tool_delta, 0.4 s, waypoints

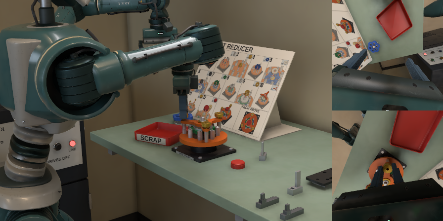R 37 440 1590, 0 100 1, 12 -1 99, 24. L -28 330 1807, 0 100 0, -99 0 -11, 110. Base. Camera 554, -1 26 97, 100 4 0

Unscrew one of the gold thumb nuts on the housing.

R500500502501500388492 L500500500 B500500500
